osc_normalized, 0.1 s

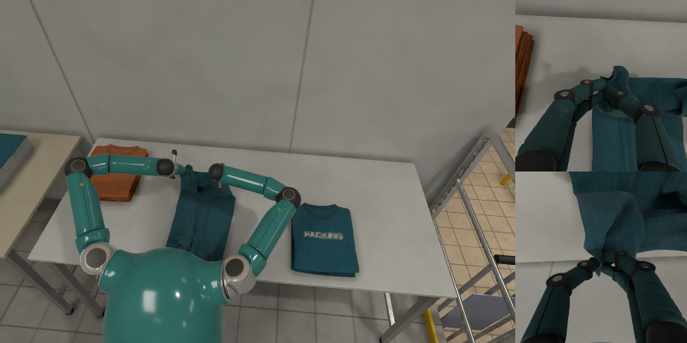R 612 -98 162, 63 0 -78, -1 100 -1, 1, tips 0 -10 146, 12 9 146, -12 6 147. L 611 110 166, 63 0 -77, 0 -100 0, 0, tips 0 12 144, 12 -1 146, -12 -2 145. Base. Camera -393 -305 1332, 67 4 -74, 10 -99 4

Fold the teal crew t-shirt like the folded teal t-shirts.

[0.014, 0.004, 0.011, 0.002, -0.095, -0.004, 1.00, 0.000, 0.000, 0.000, 0.000, 0.000, 0.000, 0.000, 0.000, 0.000, 0.017, -0.002, 0.011, 0.006, -0.093, 0.002, 1.00, 0.000, 0.000, 0.000, 0.000, 0.000, 0.000, 0.000, 0.000, 0.000, 0.000, 0.000, 0.000]
